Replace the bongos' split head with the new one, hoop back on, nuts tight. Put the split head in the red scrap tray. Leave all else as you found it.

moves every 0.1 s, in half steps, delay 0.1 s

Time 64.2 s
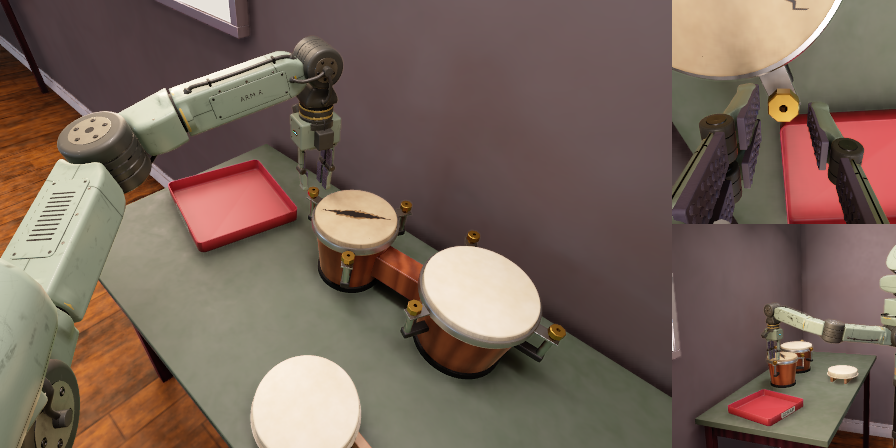C542 R498627420500600500412500453031e423585373

R500518500e496504500
hold
hold
hold
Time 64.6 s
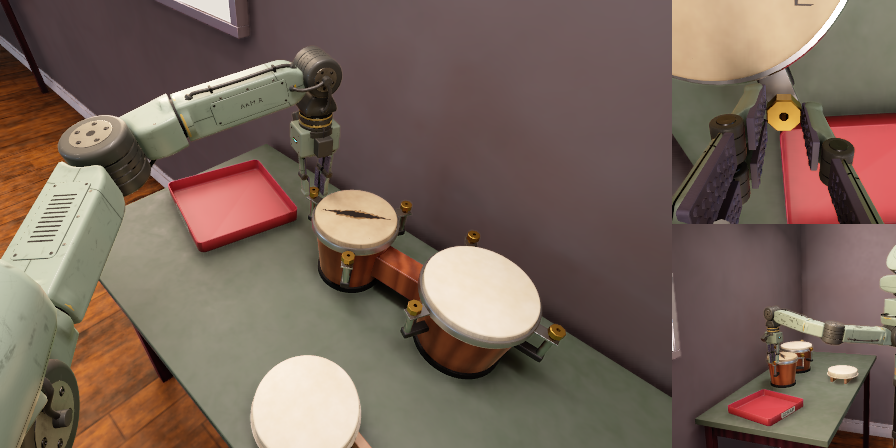C542 R498631420500600500412500453024e423587373

hold
R500500500500492500500
R502500501500452500500
R502500501500408500500e501492498
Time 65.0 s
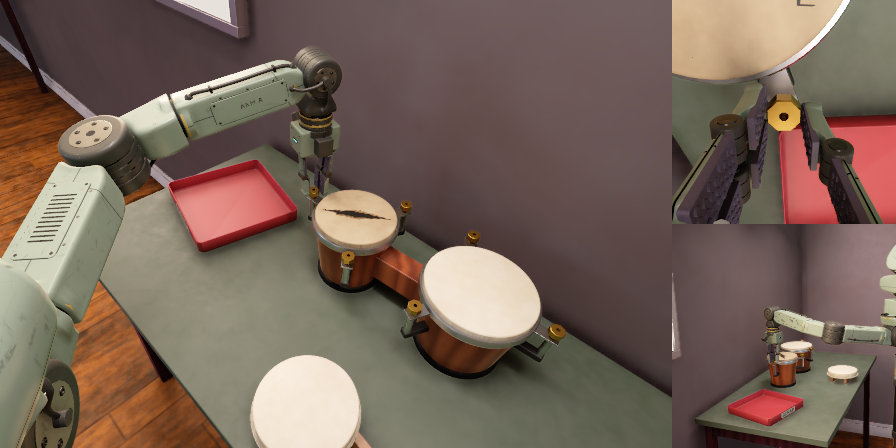C542 R498631420500600500414500448023e423587373

R502500501500384500500
R502500501500378500500
R502500501500376500500e498496499
R502500501500378500500
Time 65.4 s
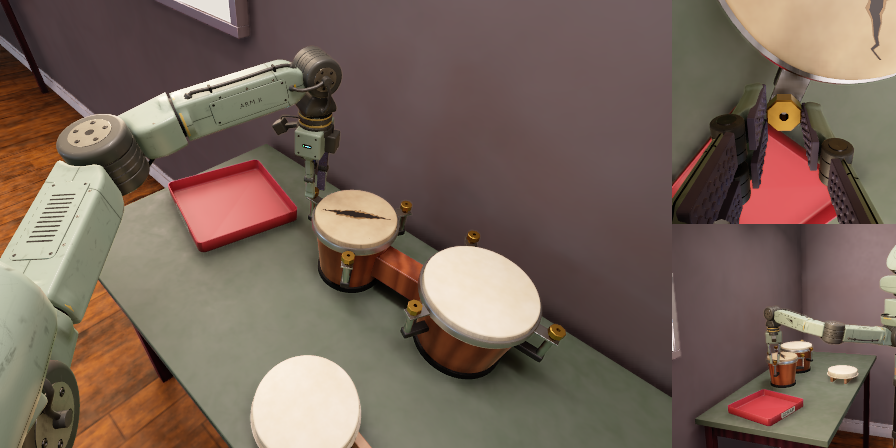C542 R498631420500600500479500402023e423586373

R502500501500376500500e501488498
R503500502500380500500
R502500504500380500500e502486497
R502500504500378500500
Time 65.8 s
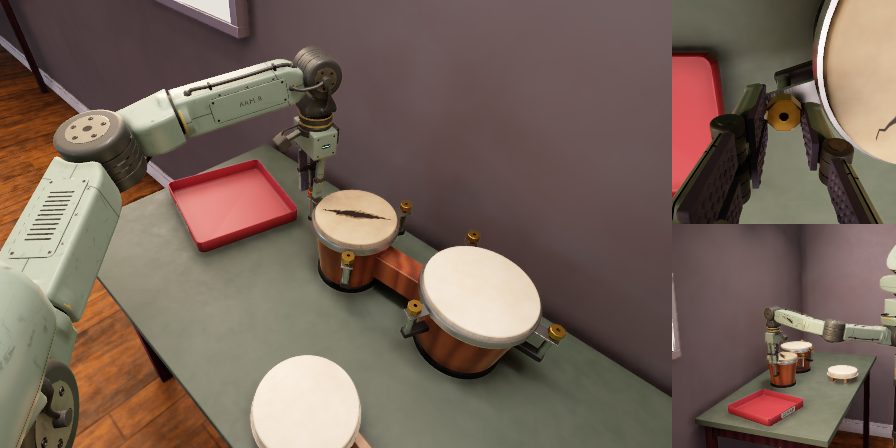C542 R498631420500600500562500421023e422585372

R502500504500376500500
R502500504500378500500e501492498
R501500503501378498500
R500500504501378498500e498488499
